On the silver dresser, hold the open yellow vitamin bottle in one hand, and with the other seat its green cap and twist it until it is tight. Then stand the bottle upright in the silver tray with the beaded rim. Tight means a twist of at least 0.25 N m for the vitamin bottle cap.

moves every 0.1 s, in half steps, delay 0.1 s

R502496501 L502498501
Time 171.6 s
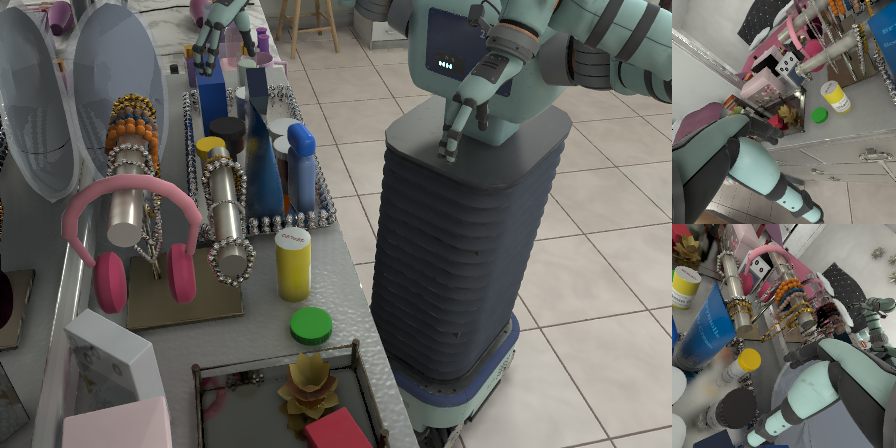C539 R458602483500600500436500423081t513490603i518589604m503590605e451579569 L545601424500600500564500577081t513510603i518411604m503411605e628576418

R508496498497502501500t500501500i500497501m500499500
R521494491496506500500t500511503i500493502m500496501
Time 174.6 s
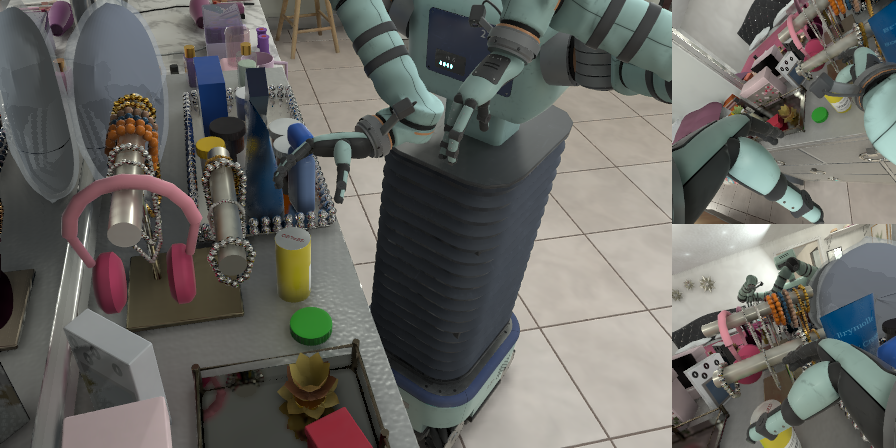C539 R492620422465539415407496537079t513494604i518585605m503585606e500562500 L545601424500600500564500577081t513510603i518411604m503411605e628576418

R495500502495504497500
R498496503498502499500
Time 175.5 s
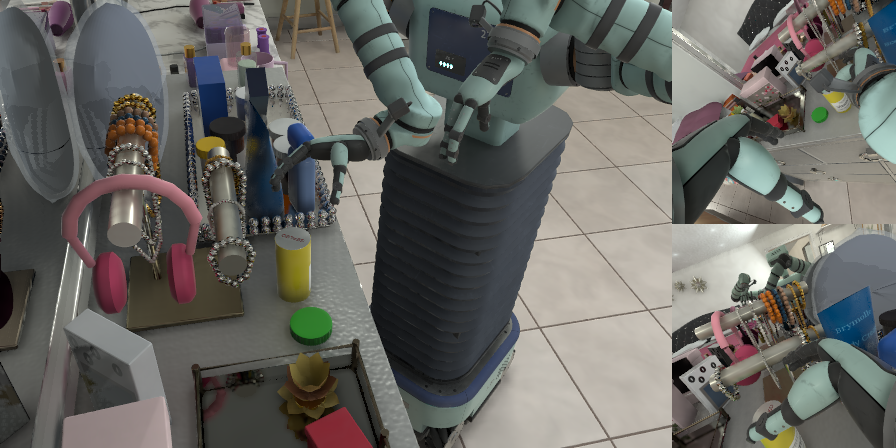C539 R491621421464537415408500539079t513494604i518585605m503585606e501562500 L545601424500600500564500577081t513510603i518411604m503411605e628576418

hold
R501496503
hold
R499502502
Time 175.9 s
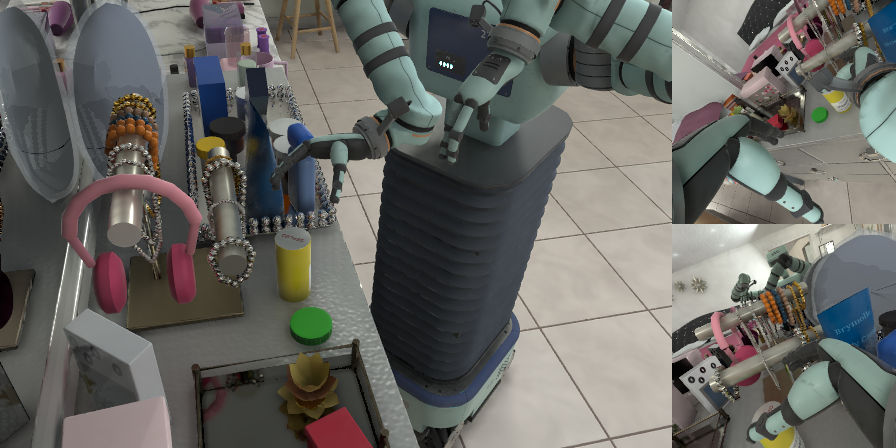C539 R491620422464537415408500539079t513494604i518585605m503585606e501562500 L545601424500600500564500577081t513510603i518411604m503411605e628576418

R497516498e507512492
R493532492e516522484
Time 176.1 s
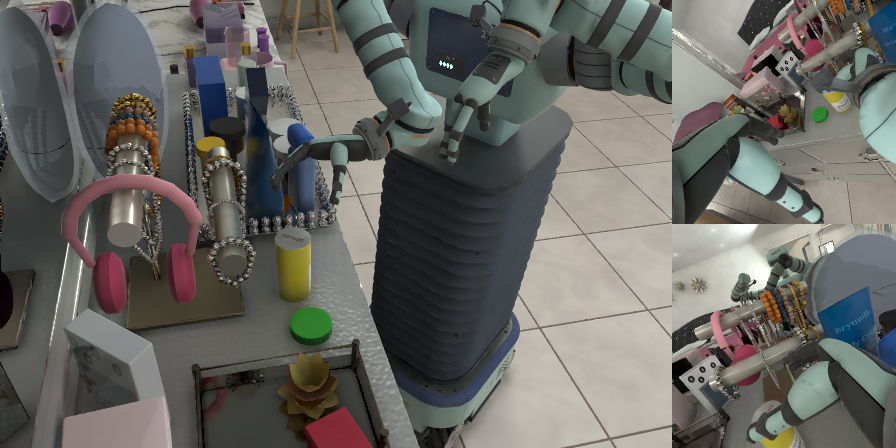C539 R491621421464537415408500539079t513494604i518585605m503585606e501562500 L545601424500600500564500577081t513510603i518411604m503411605e628576418

R492550486
R490562481t500503500i500496500m500496500
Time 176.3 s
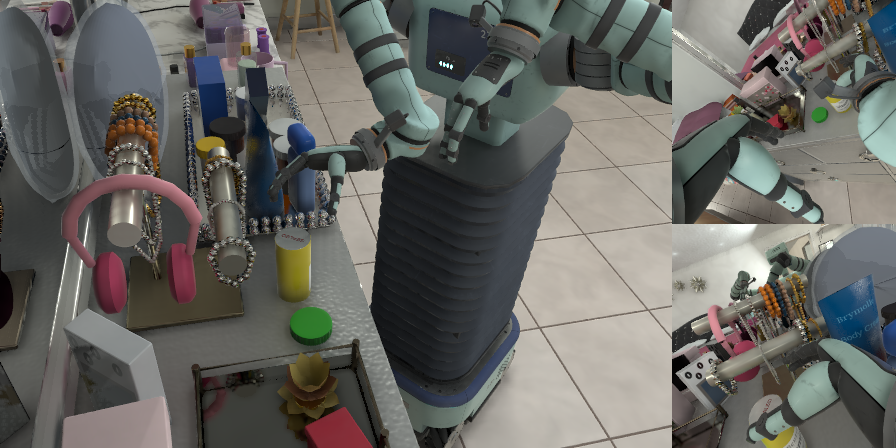C539 R490626420463537415408500539079t513494604i518585605m503585606e503564498 L545601424500600500564500577081t513510603i518411604m503411605e628576418

R489568480t500509502i500493502m500498500
R489568480t500502500i500498500m500499500
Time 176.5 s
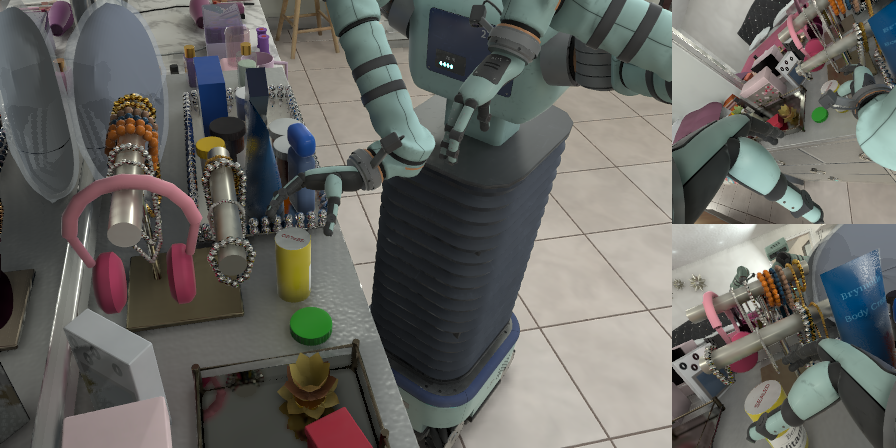C539 R489634417463537415408500539075t513495605i518583605m503583606e504571495 L545601424500600500564500577081t513510603i518411604m503411605e628576418

R490560481t500504501i500497501m500499500
R493546484t500516501i500490501m500494500
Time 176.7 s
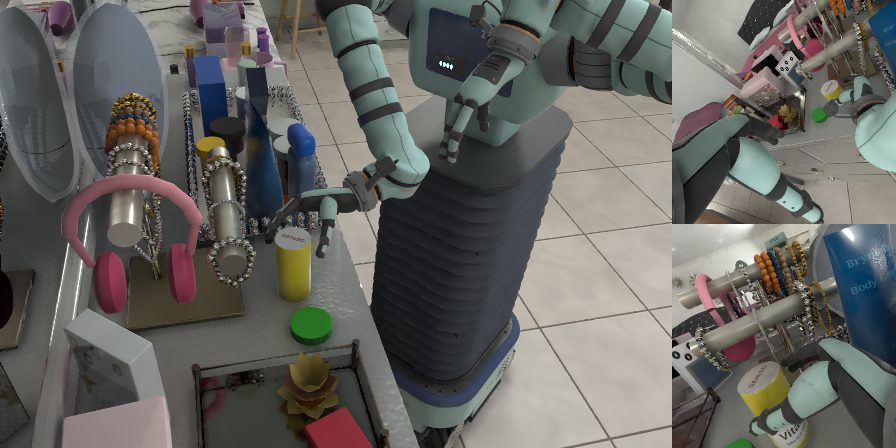C539 R488642414463537415408500539070t513499605i518580606m503583606e504578493 L545601424500600500564500577081t513510603i518411604m503411605e628576418

R494530490t500501500i499500500m500499500
R496516495t500511500i500494500m500496500
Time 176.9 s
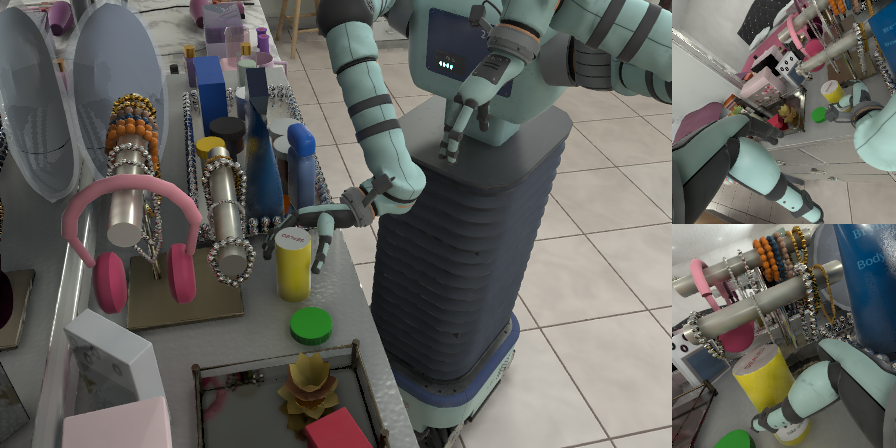C539 R487647412463537415408500539060t513506606i518575607m503580606e505584492 L545601424500600500564500577081t513510603i518411604m503411605e628576418

R499506502t500490498i500506498m500502499
Rm500501500
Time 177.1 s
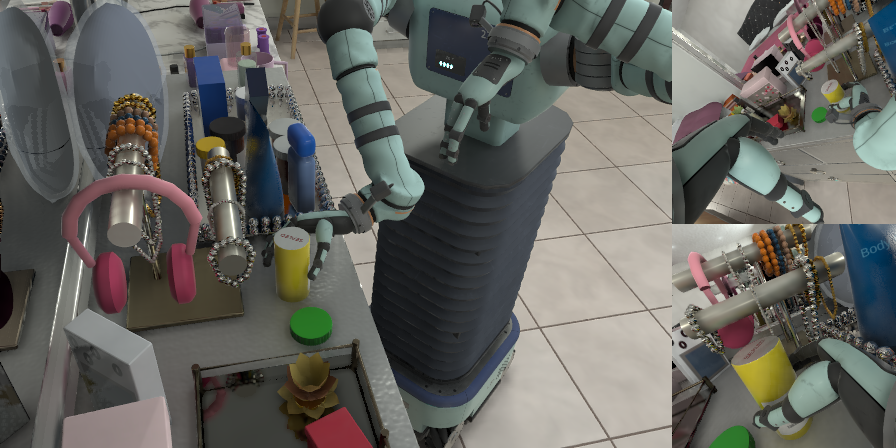C539 R487648411463537415408500539058t513507606i517575606m503579606e505587491 L545601424500600500564500577081t513510603i518411604m503411605e628576418

Ri500506499m500502500
Rt500502499i500496500m500495500
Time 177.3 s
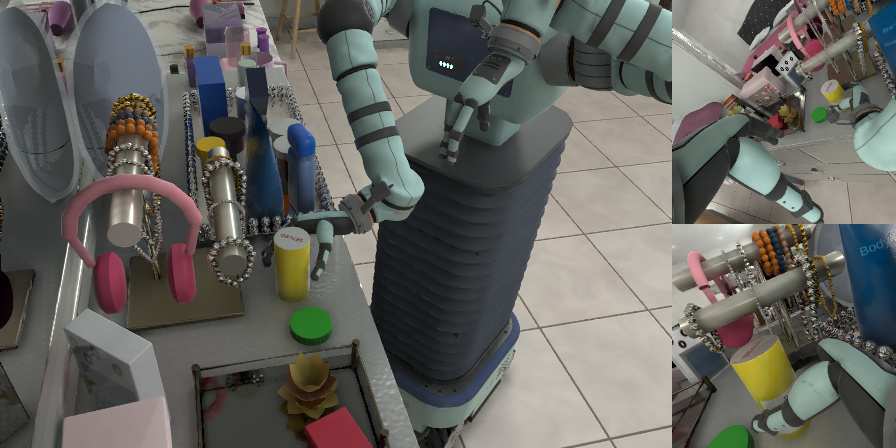C539 R487648412464537415408500539068t513500605i518580605m503581605e505587491 L545601424500600500564500577081t513510603i518411604m503411605e628576418

R499496502t500504500m500495500
Rt500505500m500495500
